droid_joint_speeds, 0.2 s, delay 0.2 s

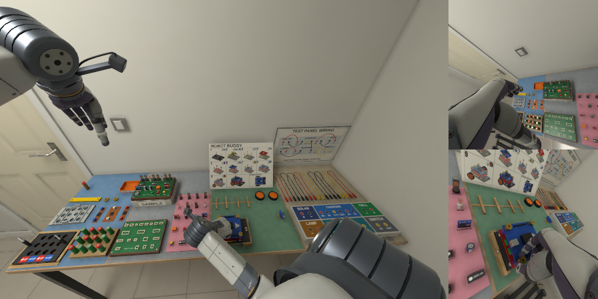R joints -3 1 -17 109 -39 -109 89, 397 -235 92, 0 1 -100, 10 -100 -1, 3, tips 16 34 124, 17 60 125, 6 44 67, -10 40 59, -21 39 53. L joints 107 12 -74 78 68 -96 61, 616 -7 588, 0 0 -100, -100 0 0, 96, tips 15 12 123, 21 -106 124, 4 -106 125, -13 -107 122, -28 -104 102. Torso joints 858. Base. Camera 123 -52 787, 65 -50 -57, -61 -80 0

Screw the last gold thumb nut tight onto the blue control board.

[-0.24, 0.98, -0.13, 0.40, 1.08, 1.12, -1.05, 0.91, 0.000, 0.000, 0.000, -0.001, 0.006, -0.002, 0.000, 0.000, 0.000, 0.000, 0.000, 0.000, 0.000, 0.000, 0.000, 0.00, 0.00, 0.00, -0.06, 0.00, 0.02, -0.05, 0.00, 0.000, 0.000, 0.000, 0.000, 0.000, 0.000, 0.000, 0.000, 0.000, 0.000, 0.000, 0.000, 0.000, 0.000, 0.000, -0.007, 0.000, 0.000, 0.00]
